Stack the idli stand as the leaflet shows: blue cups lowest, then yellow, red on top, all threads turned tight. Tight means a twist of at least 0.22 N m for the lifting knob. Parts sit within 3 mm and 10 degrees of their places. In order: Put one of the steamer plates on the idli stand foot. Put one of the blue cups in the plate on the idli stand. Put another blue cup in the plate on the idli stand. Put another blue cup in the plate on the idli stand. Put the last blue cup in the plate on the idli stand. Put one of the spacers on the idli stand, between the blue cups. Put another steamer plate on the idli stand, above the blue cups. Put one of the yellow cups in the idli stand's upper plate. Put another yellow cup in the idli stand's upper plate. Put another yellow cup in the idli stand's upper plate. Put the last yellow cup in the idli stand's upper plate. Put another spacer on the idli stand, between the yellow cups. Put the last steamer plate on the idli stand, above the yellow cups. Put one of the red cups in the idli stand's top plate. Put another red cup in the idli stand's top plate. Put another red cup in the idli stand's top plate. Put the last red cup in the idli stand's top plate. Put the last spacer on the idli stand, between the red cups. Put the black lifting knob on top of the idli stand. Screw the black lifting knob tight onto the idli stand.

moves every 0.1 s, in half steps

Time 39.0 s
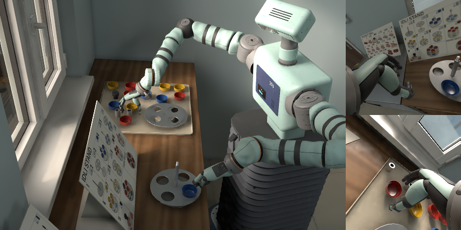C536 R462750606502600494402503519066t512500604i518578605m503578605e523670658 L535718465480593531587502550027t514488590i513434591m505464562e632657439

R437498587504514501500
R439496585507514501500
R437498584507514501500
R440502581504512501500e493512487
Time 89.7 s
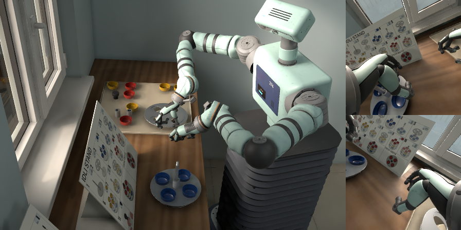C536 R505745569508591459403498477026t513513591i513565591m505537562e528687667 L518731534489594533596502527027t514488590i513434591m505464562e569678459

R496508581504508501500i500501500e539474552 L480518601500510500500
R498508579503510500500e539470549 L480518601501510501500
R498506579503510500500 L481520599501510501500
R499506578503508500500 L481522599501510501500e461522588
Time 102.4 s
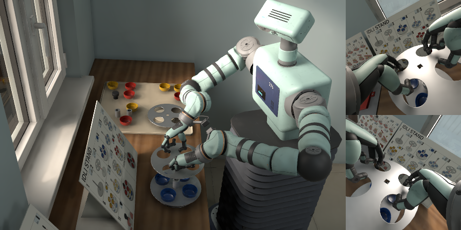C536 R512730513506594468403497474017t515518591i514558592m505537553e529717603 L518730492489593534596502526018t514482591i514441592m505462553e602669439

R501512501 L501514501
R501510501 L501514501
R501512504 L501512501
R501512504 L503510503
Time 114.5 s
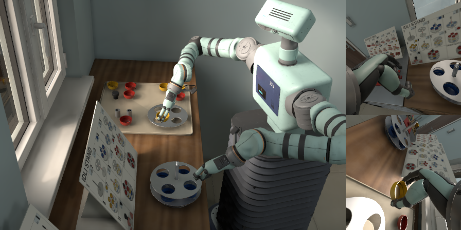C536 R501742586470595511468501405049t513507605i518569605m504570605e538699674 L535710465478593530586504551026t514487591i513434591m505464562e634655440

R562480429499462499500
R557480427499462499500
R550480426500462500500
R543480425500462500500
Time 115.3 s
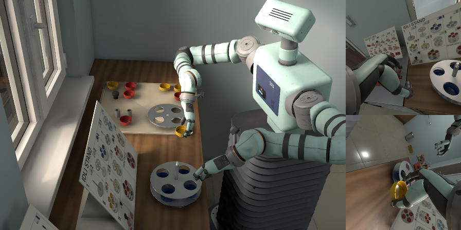C536 R522733550470595492529501404049t513507605i518569605m504570605e522701647 L535710465478593530586504551026t514487591i513434591m505464562e634655440

R515476414500464500500
R511476412497462500500
R509476414497462500500
R509476414499464501500e495494402
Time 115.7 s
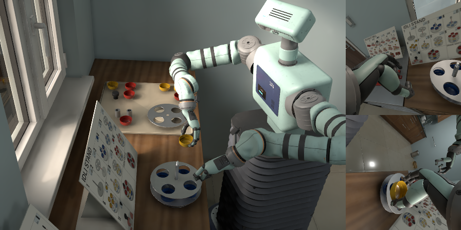C536 R525729530474595484555501416049t513507605i518569605m504570605e518699627 L535710465478593530586504551026t514487591i513434591m505464562e634655440

R508476412499464501500e502494398
R509476414499464499500
R508480418499464499500
R505492426499464501500
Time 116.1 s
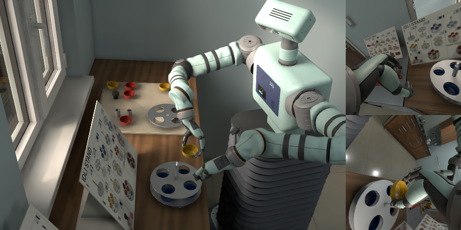C536 R527725510480595478576501435049t513507605i518569605m504570605e520696605 L535710465478593530586504551026t514487591i513434591m505464562e634655440

R505506438499466501500
R507524450499476501500
R505542463499488501500
R501554479
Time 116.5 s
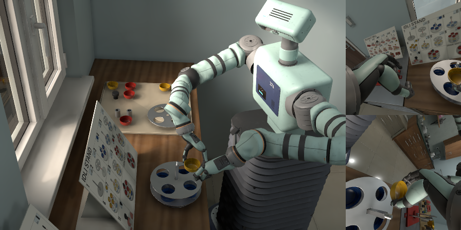C536 R528730498485595474587501451049t513507605i518569605m504570605e526697589 L535710465478593530586504551026t514487591i513434591m505464562e634655440

R500558492
R500556500
R500548503
R501526501
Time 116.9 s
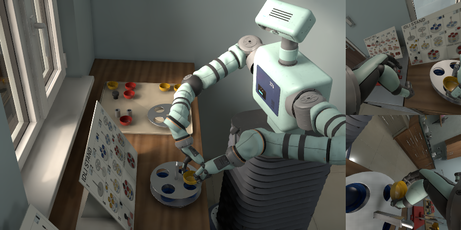C536 R528743496484595474587501451049t513507605i518569605m504570605e529703588 L535710465478593530586504551026t514487591i513434591m505464562e634655440

R503506503
hold
hold
R500496503
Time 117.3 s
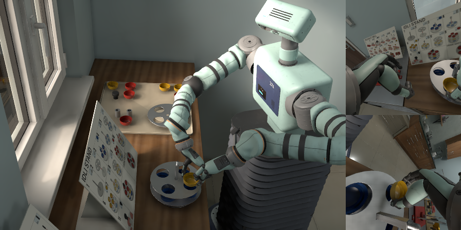C536 R528744496484595474587501450049t513507605i518569605m504570605e530704588 L535710465478593530586504551026t514487591i513434591m505464562e634655440

hold
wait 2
Rt502514499i499490499
R501496504
R503496506
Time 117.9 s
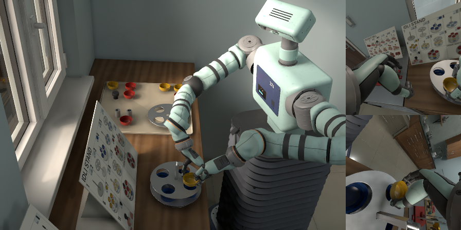C536 R528744496484595474587501450049t513507605i518569605m504570605e530704588 L535710465478593530586504551026t514487591i513434591m505464562e634655440

hold
hold
hold
R501506501496500501500
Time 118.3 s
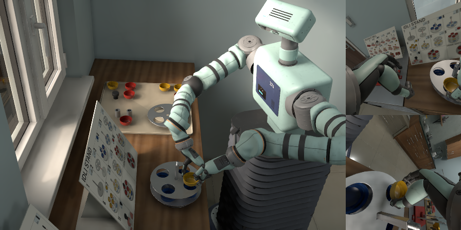C536 R528744497484595473587501450049t514507605i517569605m503570605e530704588 L535710465478593530586504551026t514487591i513434591m505464562e634655440

R503516500493500501500
R501518501
R501516501t500511499i500493499m500497500
R501510501t500504500i500498500m500499500
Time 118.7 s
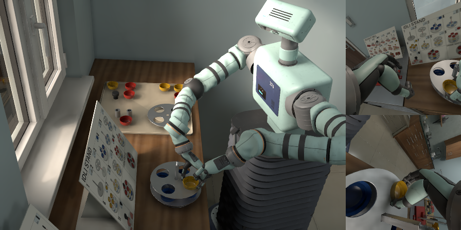C536 R528749496484594471587500450049t514507605i518569605m503570605e531707589 L535710465478593530586504551026t514487591i513434591m505464562e634655440

Rt500499500i500501500m500501500
Rt500499500i500501500m500501500
R501498504t500498500i500502500m500502500
Rt500498500i500502500m500503500
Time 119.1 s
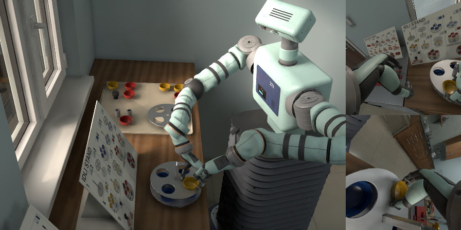C536 R528749496484594471587500450053t514505605i518571605m503572605e531707589 L535710465478593530586504551026t514487591i513434591m505464562e634655440

R501494504t500495500i500507500m500506500
R501480501t500494500
R501468501t499497500
R503476503i500501500
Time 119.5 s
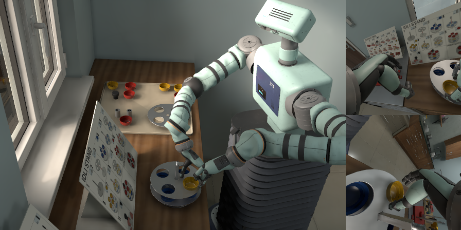C536 R528745496483594471587500450064t513500605i518577605m503577605e530706589 L535710465478593530586504551026t514487591i513434591m505464562e634655440

R503488503t499501500
hold
hold
R500488517499510499500t500499500i500501500m500502500
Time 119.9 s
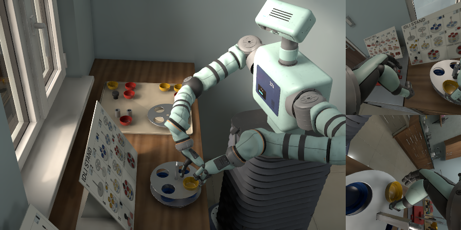C536 R528744496483594471586500450063t513501605i518577605m503577605e530705589 L535710465478593530586504551026t514487591i513434591m505464562e634655440

R497478534497522497500
R492482559497530497500
R491490581497534494500i500501500
R492496588496536493500
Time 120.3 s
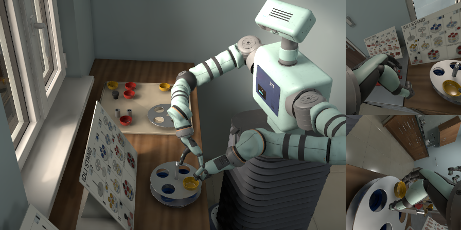C536 R526741510479594473572496431066t513500605i518578605m503579605e524708605 L535710465478593530586504551026t514487591i513434591m505464562e634655440

R491500586497534494500
R491502584499534493500
R491502581497536492500
R491502581499538493500
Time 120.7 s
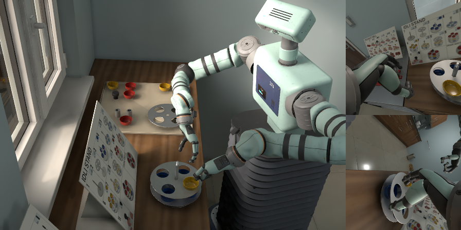C536 R524742528477595477550491414066t513500605i518578605m503579605e523712627 L535710465478593530586504551026t514487591i513434591m505464562e634655440

R491502581497536494500
R491502581497536494500
R489502579499536493500
R491502578499536493500
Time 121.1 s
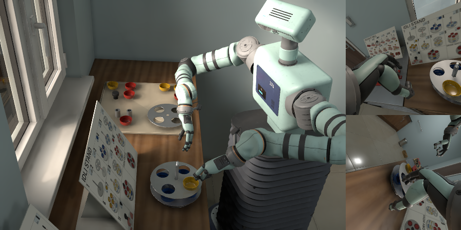C536 R521743544476595481527488405066t513500605i518578605m503579605e527713646 L535710465478593530586504551026t514487591i513434591m505464562e634655440

R492502579497536494500
R491502581497538494500
R489502579497538494500
R489502579499536496500
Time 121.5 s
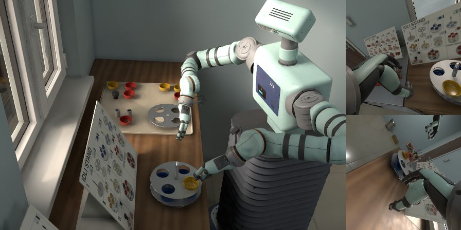C536 R518744561476596486498485401066t513500605i518578605m503579605e535713663 L535710465478593530586504551026t514487591i513434591m505464562e634655440

R491502578499536496500
R491502578497536494500e550494558
R491502578497536494500
R491502578497538494500
